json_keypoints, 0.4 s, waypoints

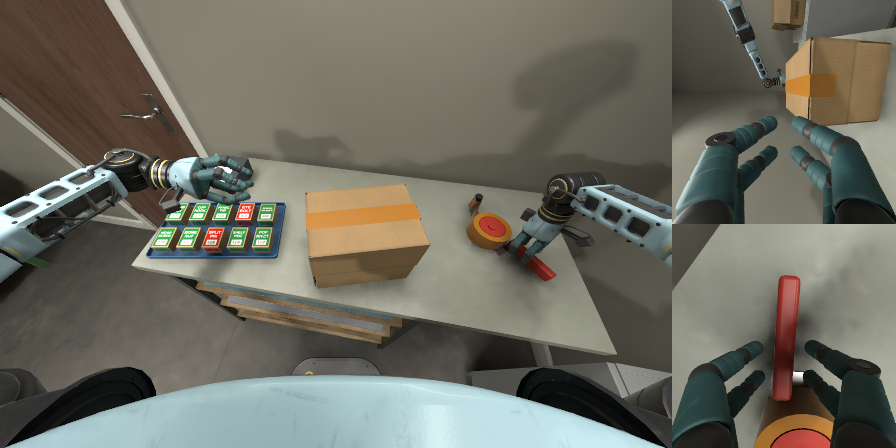R 434 -543 45, -17 -11 -98, -53 85 -1, 42, tips 18 -29 131, 19 29 131, -19 29 131, -19 -30 131. L 470 196 272, 0 -98 -18, 0 18 -98, 14, tips 19 15 131, 19 -15 131, -19 -15 131, -19 15 131. Base. Head 0 55. Camera 126 -1 617, 57 0 -82, 0 -100 0
{"right": {"points": [454.6, -529.2, 162.3, 451.0, -569.2, 45.0, 417.7, -516.6, 44.6], "thumb": [18.2, -29.3, 130.6], "index": [18.6, 29.2, 130.8], "middle": [-18.6, 29.2, 130.7], "ring": [-18.6, -29.7, 130.8]}, "left": {"points": [470.1, 314.2, 293.0, 470.0, 199.1, 255.0, 469.9, 193.1, 288.1], "thumb": [18.6, 15.3, 131.4], "index": [18.6, -14.6, 131.0], "middle": [-18.6, -14.7, 130.7], "ring": [-18.6, 15.0, 131.1]}, "base": [0.0, 0.0, 0.000], "head": [0.001, 0.960]}

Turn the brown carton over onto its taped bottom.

{"right": {"points": [454.4, -528.5, 331.2, 450.8, -568.6, 213.9, 417.3, -515.6, 213.5], "thumb": [18.1, -29.4, 130.5], "index": [18.6, 29.5, 130.6], "middle": [-18.6, 29.3, 130.4], "ring": [-18.6, -29.4, 130.8]}, "left": {"points": [469.8, 314.3, 293.1, 469.7, 199.3, 255.0, 469.6, 193.2, 288.3], "thumb": [18.6, 15.2, 130.9], "index": [18.6, -14.9, 131.1], "middle": [-18.6, -15.0, 130.8], "ring": [-18.6, 15.5, 130.7]}}
